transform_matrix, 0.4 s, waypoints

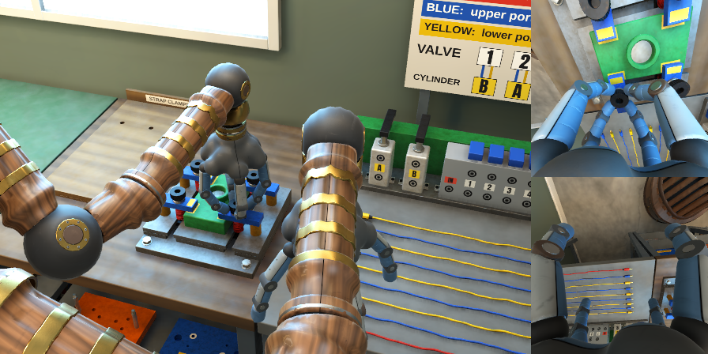R 621 -163 223, 0 0 -100, 0 100 0, 195, tips 0 -110 179, 109 0 179, 0 109 179, -109 0 179. L 594 221 106, 0 0 -100, 11 99 0, 29, tips 0 24 178, 24 0 178, 0 -24 178, -24 0 178. Base. Camera 328 -757 952, 25 75 -61, 94 -34 -3
right matrix: -1.000 0.000 -0.002 0.621 0.000 1.000 0.001 -0.163 0.002 0.001 -1.000 0.223; gripper: 0.195; thumb: 0.000 -0.110 0.179; index: 0.109 0.000 0.179; middle: 0.000 0.109 0.179; ring: -0.109 0.000 0.179
left matrix: -0.994 0.105 0.000 0.594 0.105 0.994 0.000 0.221 0.000 0.000 -1.000 0.106; gripper: 0.029; thumb: 0.000 0.024 0.178; index: 0.024 0.000 0.178; middle: 0.000 -0.024 0.178; ring: -0.024 0.000 0.178
base: 0.000 0.000 0.000

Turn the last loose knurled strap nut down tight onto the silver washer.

right matrix: -1.000 0.000 -0.001 0.620 0.000 1.000 0.000 -0.163 0.001 0.000 -1.000 0.223
left matrix: -1.000 0.009 -0.002 0.594 0.009 1.000 0.002 0.222 0.002 0.002 -1.000 0.107; gripper: 0.035; thumb: 0.000 0.028 0.178; index: 0.028 -0.001 0.178; middle: 0.000 -0.028 0.178; ring: -0.028 0.000 0.178
